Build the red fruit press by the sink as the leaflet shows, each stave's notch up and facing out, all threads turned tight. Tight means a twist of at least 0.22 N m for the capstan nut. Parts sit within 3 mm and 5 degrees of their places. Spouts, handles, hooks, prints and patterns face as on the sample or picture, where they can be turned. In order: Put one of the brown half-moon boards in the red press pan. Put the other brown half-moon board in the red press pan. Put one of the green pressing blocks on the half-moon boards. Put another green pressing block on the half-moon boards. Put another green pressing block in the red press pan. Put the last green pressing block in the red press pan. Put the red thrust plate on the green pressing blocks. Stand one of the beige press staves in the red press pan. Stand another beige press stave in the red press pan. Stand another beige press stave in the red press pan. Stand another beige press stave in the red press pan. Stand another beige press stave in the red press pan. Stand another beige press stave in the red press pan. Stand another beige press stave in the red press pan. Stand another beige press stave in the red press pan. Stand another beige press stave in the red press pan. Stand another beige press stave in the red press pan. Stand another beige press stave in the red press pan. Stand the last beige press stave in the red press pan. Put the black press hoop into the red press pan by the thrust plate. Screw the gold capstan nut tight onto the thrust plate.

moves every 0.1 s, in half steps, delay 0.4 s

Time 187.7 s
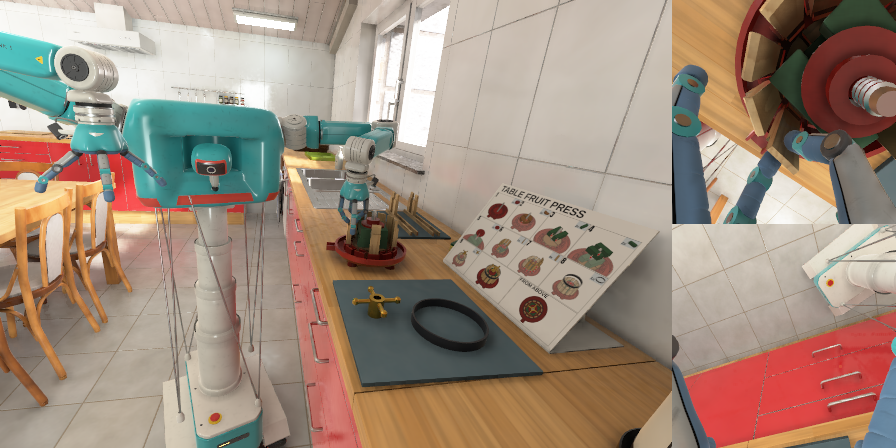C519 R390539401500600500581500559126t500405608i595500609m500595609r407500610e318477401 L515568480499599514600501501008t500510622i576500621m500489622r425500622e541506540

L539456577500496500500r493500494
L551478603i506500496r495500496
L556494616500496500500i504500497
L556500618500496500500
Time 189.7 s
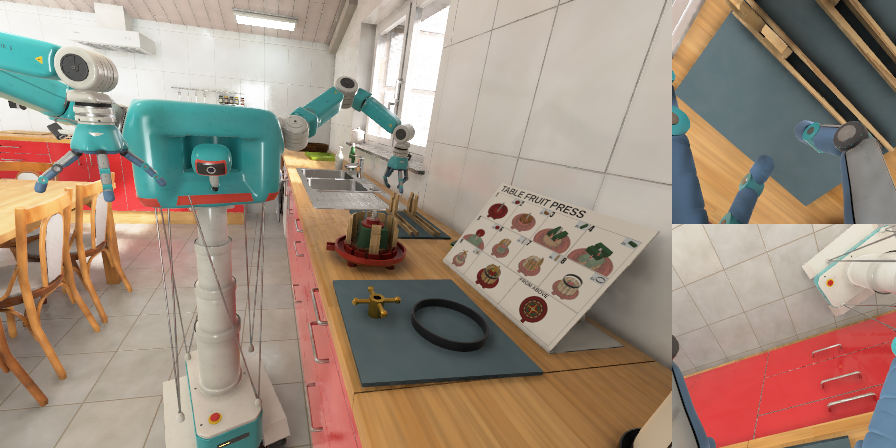C519 R390539402500600500581500559126t500405608i595500609m500595609r407500610e318477401 L565558576498599513599500514028t500521623i596500609m500480623r404500609e505472591

L501522504
hold
L498498501500498500500
hold
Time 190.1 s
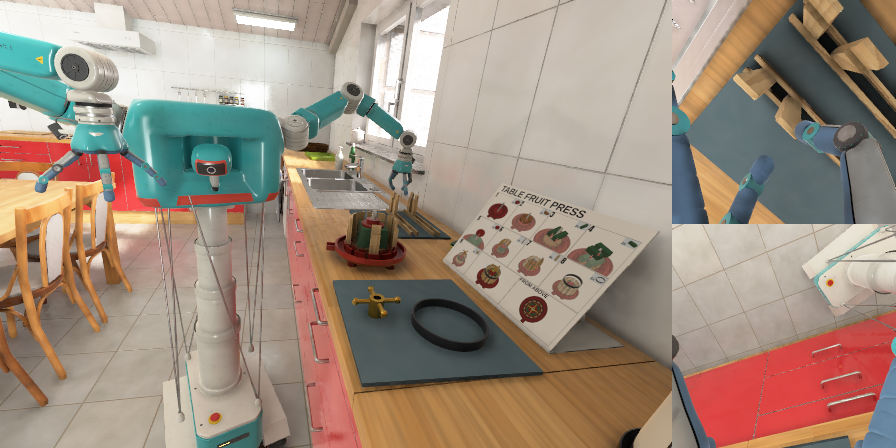C519 R390539402500600500581500559126t500405608i595500609m500595609r407500610e318477401 L572565591498599514599500515028t500521623i596500609m500480623r404500609e510477590

hold
L500508500t500495500m500504500
L499516498500498500500t500494500m500505500
L499520498t500494500m500505500
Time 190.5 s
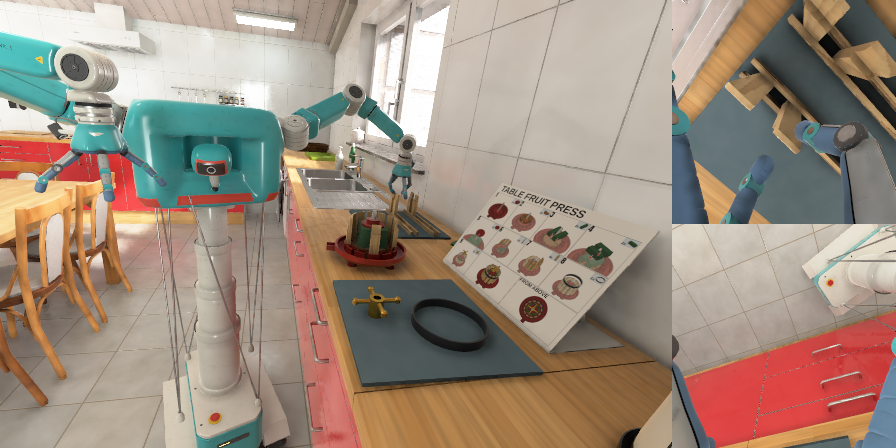C519 R390539402500600500581500559126t500405608i595500609m500595609r407500610e318477401 L573568591498599514599500515028t500521623i596500609m500480623r404500609e512478590

L500520500t500494500m500506500
L500514500t500494500m500506500
L500508500t500494500m500506500
Lt500494500m500506500
